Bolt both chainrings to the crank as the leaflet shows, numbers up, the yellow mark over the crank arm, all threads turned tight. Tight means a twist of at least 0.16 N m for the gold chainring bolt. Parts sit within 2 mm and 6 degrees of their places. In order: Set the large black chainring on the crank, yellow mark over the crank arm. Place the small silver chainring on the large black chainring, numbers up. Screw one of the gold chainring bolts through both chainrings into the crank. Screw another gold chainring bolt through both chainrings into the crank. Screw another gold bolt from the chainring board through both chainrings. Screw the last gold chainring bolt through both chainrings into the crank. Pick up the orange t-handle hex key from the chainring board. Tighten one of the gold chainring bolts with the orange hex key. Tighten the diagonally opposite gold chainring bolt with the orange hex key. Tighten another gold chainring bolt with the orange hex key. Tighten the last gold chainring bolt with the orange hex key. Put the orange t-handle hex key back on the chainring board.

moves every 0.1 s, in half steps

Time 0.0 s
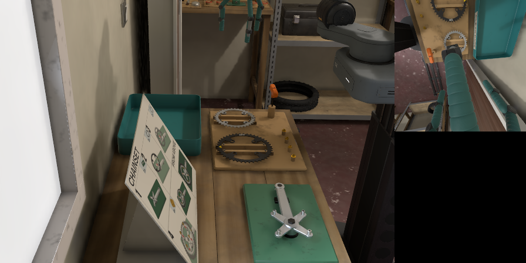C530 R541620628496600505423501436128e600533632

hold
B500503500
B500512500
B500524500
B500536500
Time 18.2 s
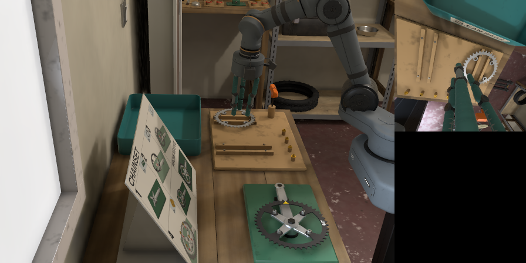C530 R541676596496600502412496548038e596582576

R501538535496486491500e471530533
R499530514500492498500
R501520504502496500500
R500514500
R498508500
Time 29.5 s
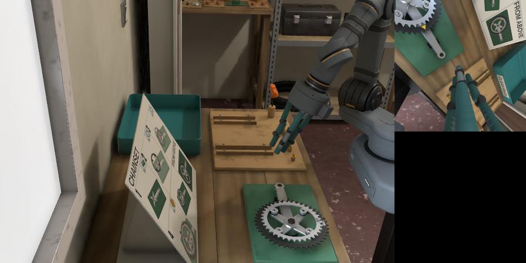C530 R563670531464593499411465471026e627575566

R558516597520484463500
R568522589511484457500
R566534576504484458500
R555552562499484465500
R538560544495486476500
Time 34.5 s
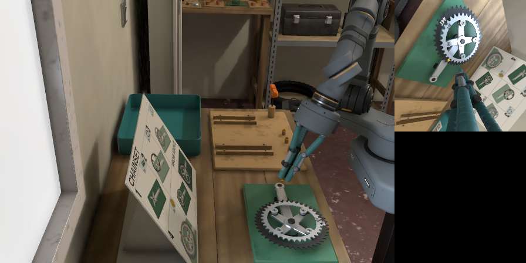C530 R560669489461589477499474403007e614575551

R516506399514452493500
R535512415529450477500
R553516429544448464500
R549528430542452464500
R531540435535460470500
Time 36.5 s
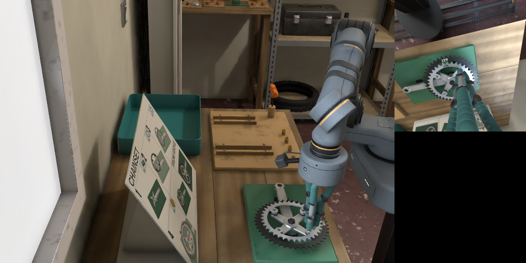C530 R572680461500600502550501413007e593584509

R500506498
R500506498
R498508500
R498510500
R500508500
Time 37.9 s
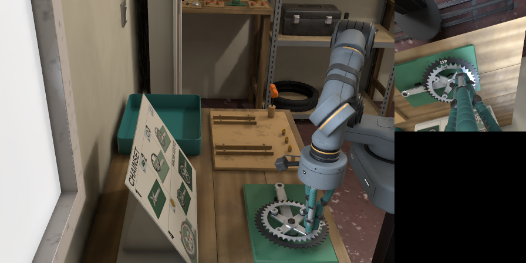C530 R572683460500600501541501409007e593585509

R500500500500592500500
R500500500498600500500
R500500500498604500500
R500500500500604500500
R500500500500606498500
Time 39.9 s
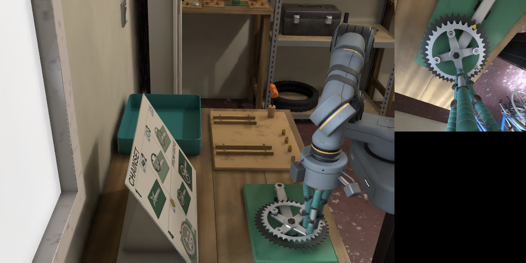C530 R572683460499600500534500594007e593588511

R500500500500606500500
R500500500498606498500
R500500500498604500500
R500500500500604500500e505512505
R500500500500606500500
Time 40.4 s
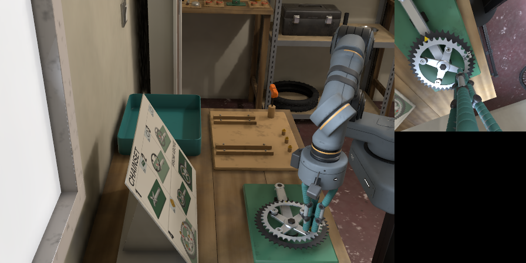C530 R572683460499600501597501522007e594590511

R500500500498604500500
R500500500498596500500
R500500500500576500510
R500500500500514500509
R500500500500448500500
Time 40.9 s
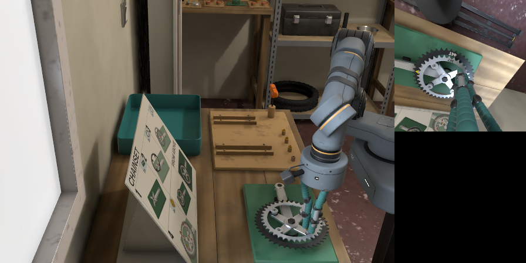C530 R572683460499600501590501457007e594591511

R500500500500410500500
R500500500500396500500
R500500500502394500500
R500500500502392500500
R500500500500394500500
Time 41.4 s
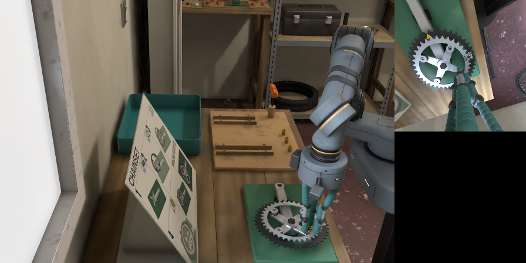C530 R572683460499600501588501547016e594589511

R500500500500394500500
R500500502500392500500
R500500500500392500500
R500500500502394502500
R500500498502394502500
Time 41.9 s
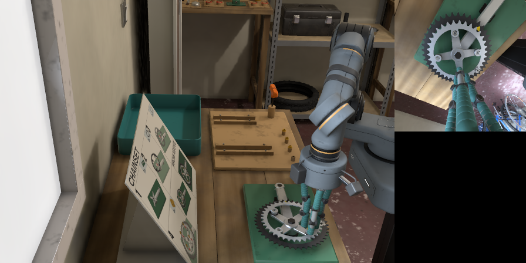C530 R572683461499600500506500600016e593587510

R500500500500394500500
R500500500500392500500e500504500
R498500502502392500500
R500500500502394500500
R500500498500394500500
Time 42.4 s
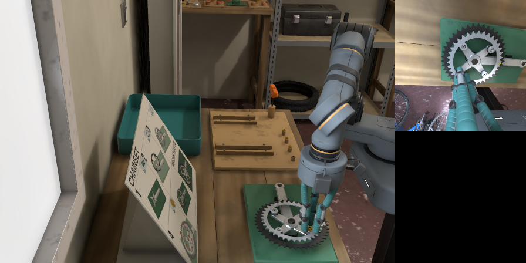C530 R572683461499600500419500559017e593587510

R500500500500392500500
R500500502502392500500
R500500500502392500500
R500500498500394500500
R500500500500394500500
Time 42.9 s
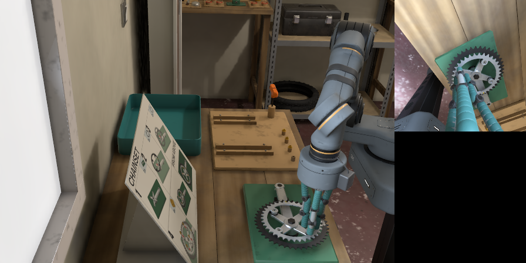C530 R571683460500600500407500462016e593586510

R500500500502392502500
R500500500502392502500
R500500500500394500500
R500500500500394500500
R500500500502394500500
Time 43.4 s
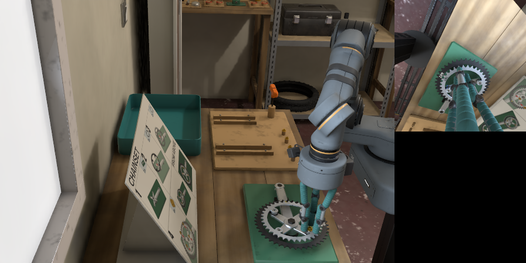C530 R572683460500600500483500401016e593585509

R500500500502394500500
R500500500500402500500
R500500502500416500500
R500500502500450502500
R500500498500482502500
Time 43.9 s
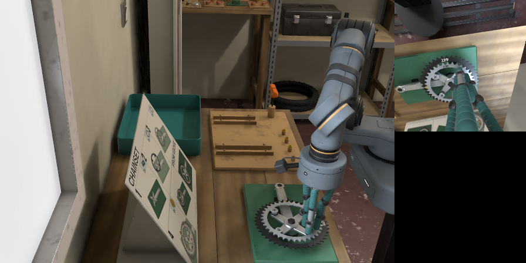C530 R571683461499600500558501419016e593584509

hold
R500500500
R500500500500508500484
R500500500500536500500
R500500500500568498500
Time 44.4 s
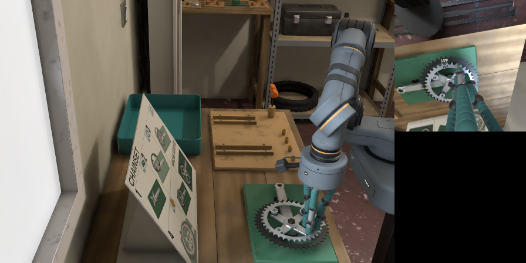C530 R572683461499600501550501413013e593584509

R500500500500592498500e499508506
R500500500500602500500
R500500500498606500500
R500500500498608500500
R500500500500606500500
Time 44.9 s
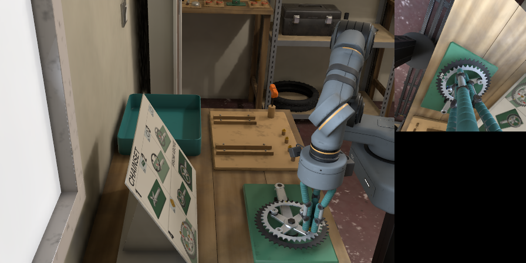C530 R572683460500600500459500409008e593585509

R500500500500606498500
R500500500498606498500
R500500500498608500500
R500500500500606500500
R500500500500606500500
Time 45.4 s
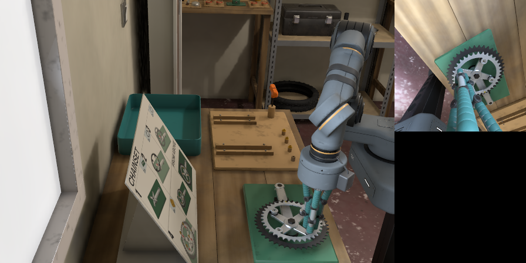C530 R572683460500600500401500485007e593586509

R500500500498606500500e501508506
R500500500498606500500
R500500500498606500500
R500500500498606500500
R500500500498606500500
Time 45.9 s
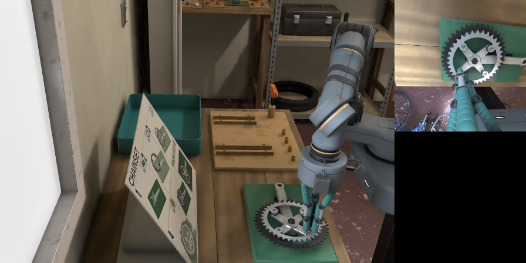C530 R572683460499600500434499575007e593587510

R500500500498608500500
R500500500498606500500
R500500500498606500500
R500500500498608500500e504512503
R500500500498606500500
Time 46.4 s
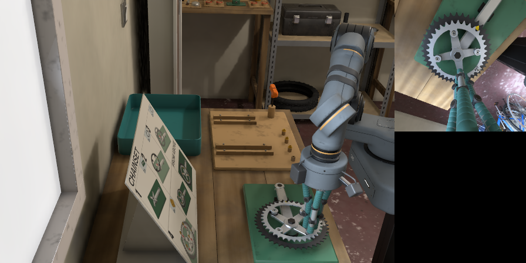C530 R572683460499600500529500596007e593588511

R500500500498606500500
R500500500498606498500
R500500500500606498500
R500500500500606500500
R500500500500608500500
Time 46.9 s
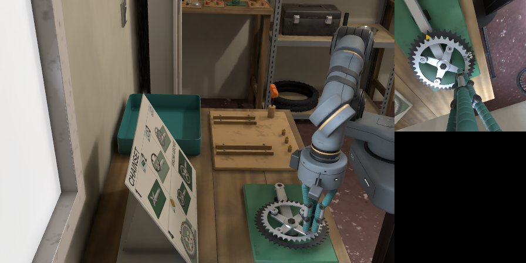C530 R572683460499600501596501527007e594590511

R500500500498606500500
R500500500498596500500
R500500500500578500510
R500500500500514500509
R500500500500448500500
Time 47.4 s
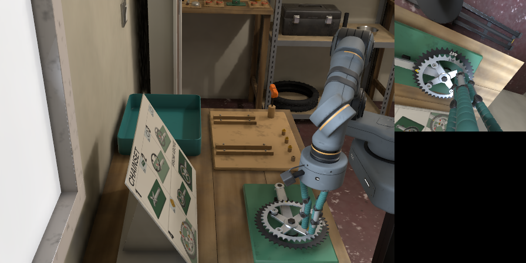C530 R571683460499600500592501461014e594590511

R500502502500412500500
R500502500502398500500
R500500498502394500500
R500498500500392500500
R500498500500392500500e503500507
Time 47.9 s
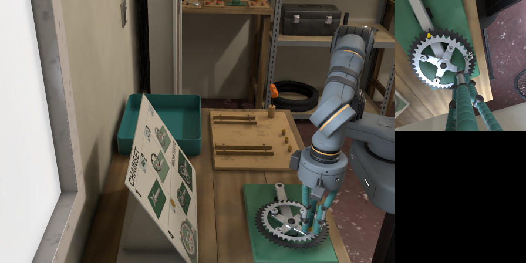C530 R572683460499600500587501550016e593588511

R500500500500394500500
R500500500500394500500
R500500500500394500500
R500500500502394500500
R500500500502394502500
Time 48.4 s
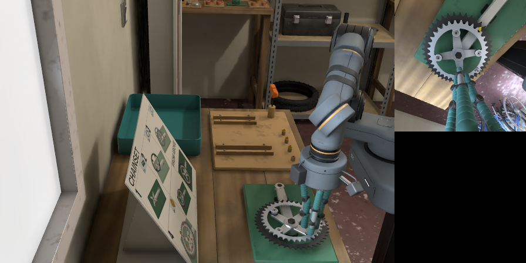C530 R572683460499600500504500600017e593588510

R500502500500394500500
R500500500500392500500
R498500502500392500500
R500500500502394500500
R500500500502394500500
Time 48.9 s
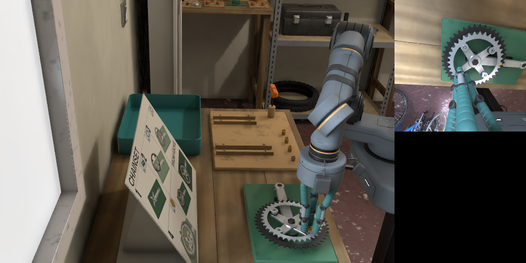C530 R571683461500600500418500557017e593586510

R502500500500394500500
R500500500500394500500
R500500500500394502500
R500500500502394502500
R500500500502394500500
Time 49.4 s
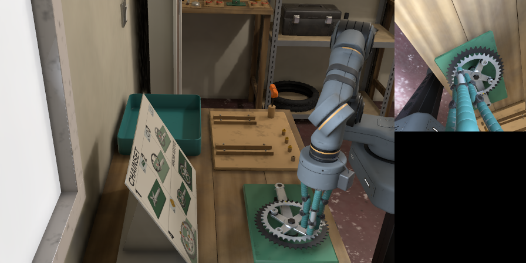C530 R571683461499600500408499461016e593585510

R500500500502394500500e498506498
R500500500500394500500
R500500500500392500500
R500500500500392500500
R500500498502394502500
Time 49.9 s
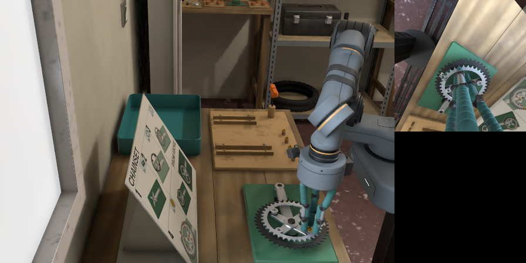C530 R571683461500600500484500401016e592585509

R500500500502396502500
R500500502500404500500
R500500500500416500500
R500500500500450500500
R500500500500482500500
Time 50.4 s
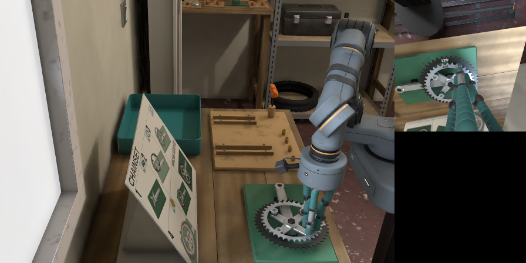C530 R572683461500600500559501419017e593584509

hold
hold
R500500500500538500484
R500500500500574500500
R500500500500594500500
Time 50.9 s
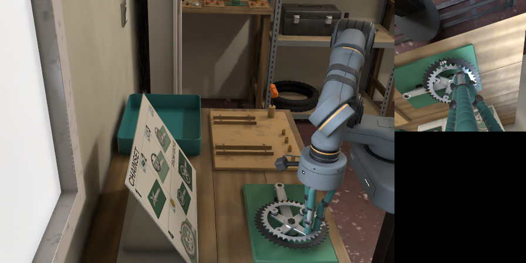C530 R572683461500600500536501407012e593584509

R500500500500602500500
R500500500500606500500e501508504
R500500500500606498500
R500500500498606498500
R500500500498608500500
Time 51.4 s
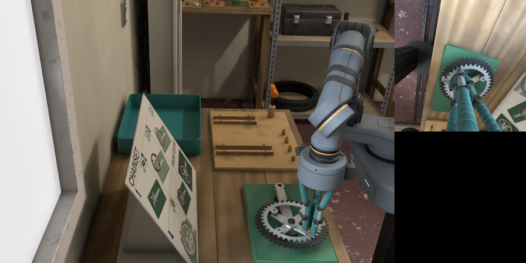C530 R572683460500600501442500418009e593586509

R500500500500608500500
R500500500500608500500
R500500500498606500500
R500500500498606500500
R500500500498606498500
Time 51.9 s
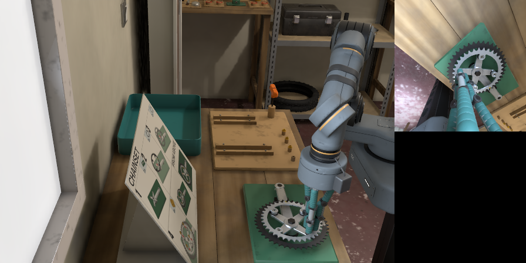C530 R572683460499600500400499506007e593586510

R500500500498606498500
R500500500500608500500e501508506
R500500500500608500500
R500500500498606500500
R500500500498606500500
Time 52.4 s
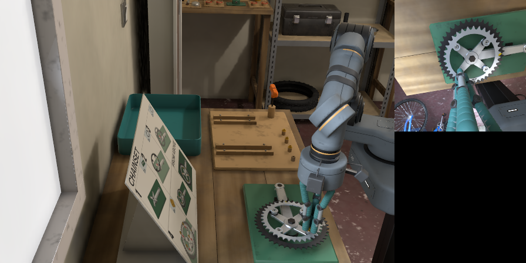C530 R572683460499600500452500588007e593587510

R500500500498606500500
R500500500498606500500
R500500500498608500500
R500500500500608500500
R500500500500606500500e504510501
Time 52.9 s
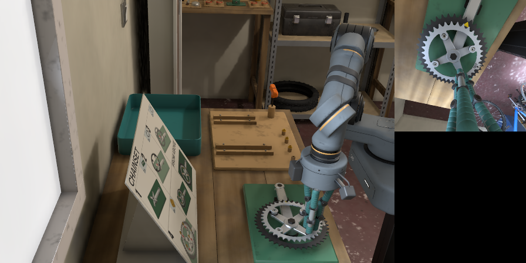C530 R572683460499600500549500587007e593588510

R500500500498606500500
R500500500498608500500
R500500500498606500500
R500500500500606500500
R500500500500606500500
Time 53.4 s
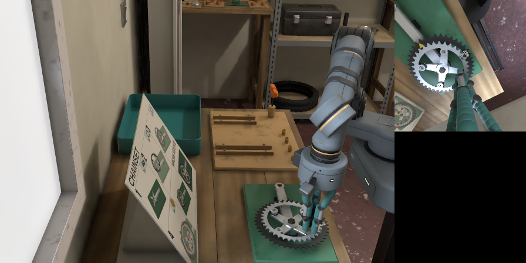C530 R572683460499600501600501506007e594590511

R500500500498598500500
R500500500498578500510
R500500500500514500509
R500500500500448500500
R500502500500410500500
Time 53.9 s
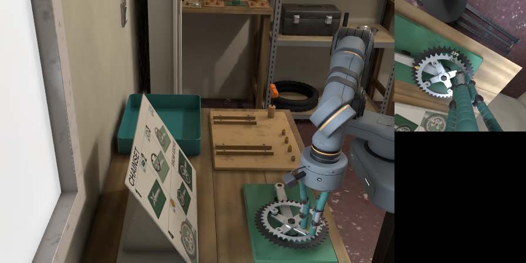C530 R572683460499600500596501472017e594590511

R500500500500396500500
R500500502502394500500e498502498
R500500500502394500500
R500500500500394500500
R500500500500394500500
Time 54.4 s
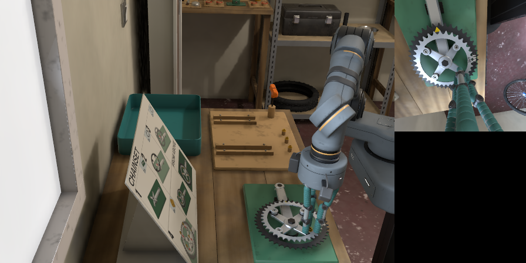C530 R571683460499600500576501565017e594589511

R500500500500392500500
R500500500500392500500
R500500500500394502500
R500500500502394502500
R500498500502394500500
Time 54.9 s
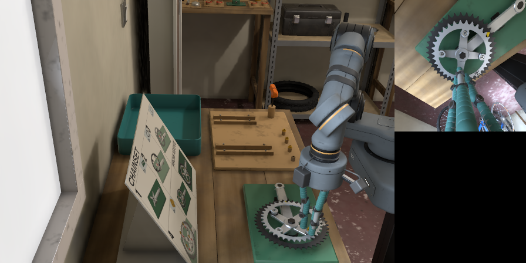C530 R572683461499600500485500599017e593587510

R500500500502392500500
R500500500500392500500
R500500500500394500500
R500500500502394500500
R500500498502394500500
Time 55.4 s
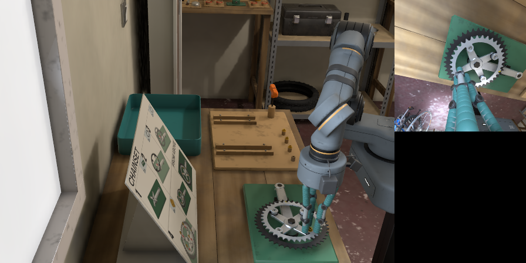C530 R572683461500600500408500540017e593586510

R500500500500394500500e498502500
R500500500500392500500
R500500502500394502500
R500500500500394502500
R500500500502394500500
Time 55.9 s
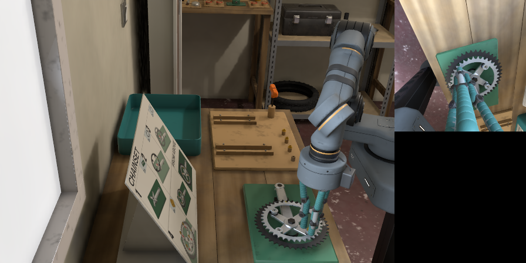C530 R572683461500600500418500443017e593585510

R500500500502394500500
R500500500502392500500
R500500500502392500500
R500500500500394500500
R500500500500396502500
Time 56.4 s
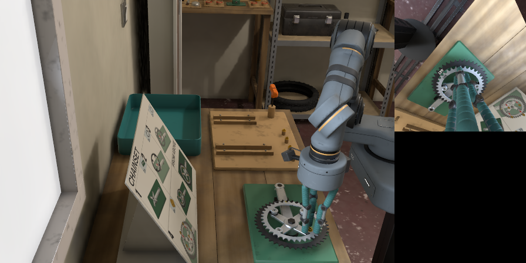C530 R572683460500600501504501400017e592585509

R500500500500402502500
R500500500500416500500
R500500500500450500500
R500500500500482500500
hold
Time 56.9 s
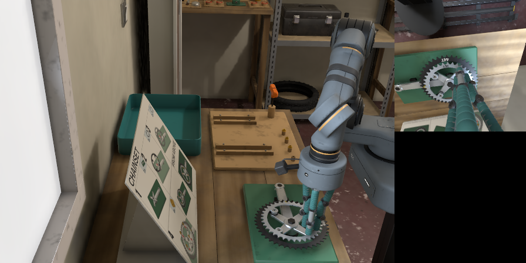C530 R572683461500600500560500420017e593584509

hold
R500500500500538500484e500510502
R500500500500574500500
R500500500500594500500
R500500500500602500500
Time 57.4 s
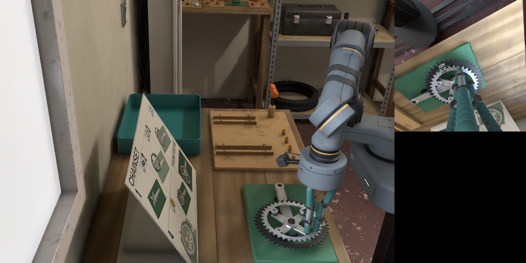C530 R572683460499600500519501402010e593585509

R500500500500606500500
R500500500498606500500
R500500500498606498500
R500500500498606498500
R500500500500608500500
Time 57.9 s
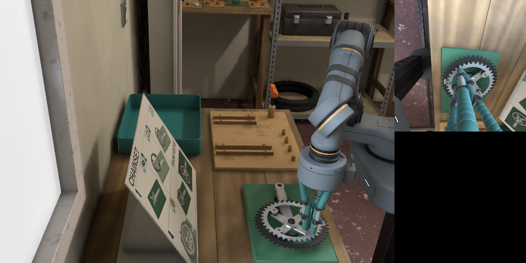C530 R572683461500600500427500431009e593585509

R500500500500606500500
R500500500498606500500
R500500500498606500500
R500500500498608498500e499508506
R500500500498608498500
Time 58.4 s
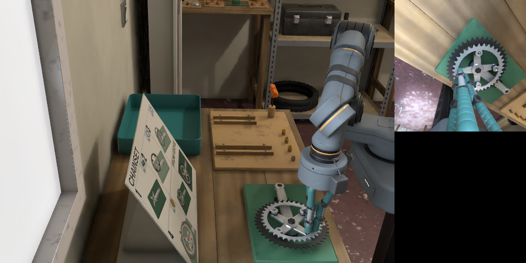C530 R572683460499600500403499525008e593586510

R500500500498606500500
R500500500500606500500
R500500500500606500500
R500500500498606500500
R500500500498606500500
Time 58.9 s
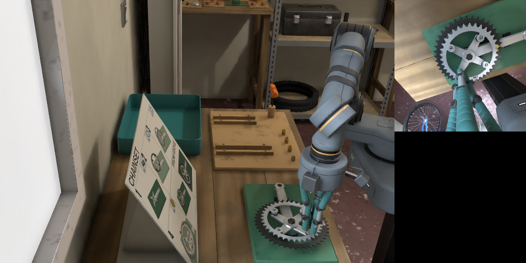C530 R572683460499600500469499595008e593587510

R500500500498608500500
R500500500498606500500e503510505
R500500502498606500500
R500500502498606500500
R500500500498608500500
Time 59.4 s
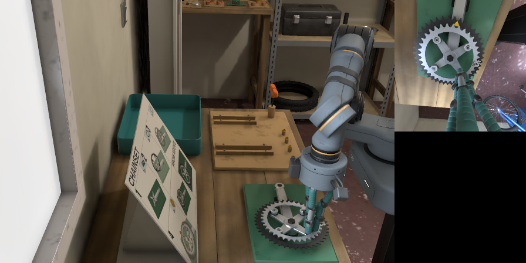C530 R572683460499600500564501577008e593589511

R500500500500608500500
R500500500498606498500
R500500502498606500500
R500500500500604500500
R500500500500598500500e502512498
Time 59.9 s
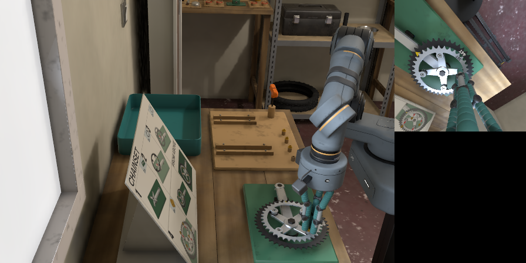C530 R571683460499600500599501487008e594590511

R500500500500584500500
R500500500498550500500
hold
R500500500500502500500
hold
hold
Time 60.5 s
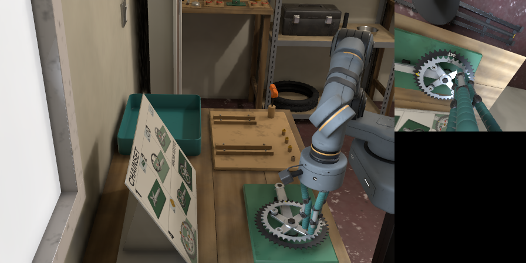C530 R571683460499600501586501449008e594591511

R500500500500500500510
R500500500500500500509
hold
hold
R500498500500500500509
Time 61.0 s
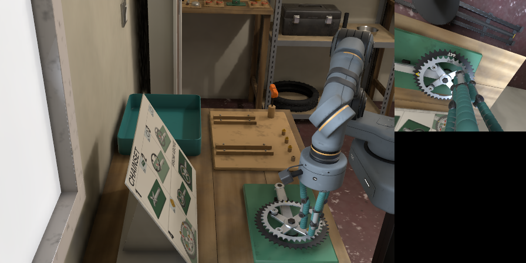C530 R571683460499600501586501449017e594591511

R500484500
R499468504498496502500
R497452526492480509500
R490444549486464518500
R471452565478448536500
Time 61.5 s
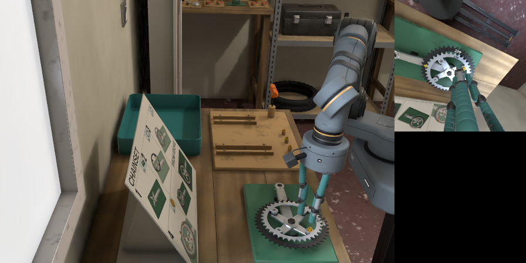C530 R570674466493600494592505462026e599585522

R451468574478438551500
R451480584489436553500
R460488590504440550500
R476494597521444539500
R491498604533450527500
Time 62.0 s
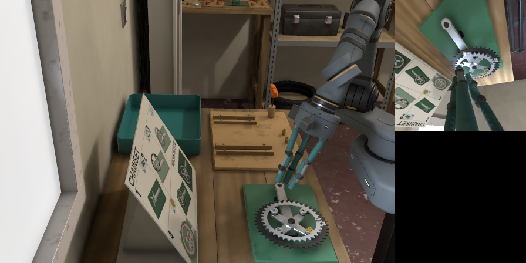C530 R560669489461589475588544517026e616577551

R497500607541454518500
R499502608544456515500
R500502610545456511500
R502500611545456509500
R502500611545458507500
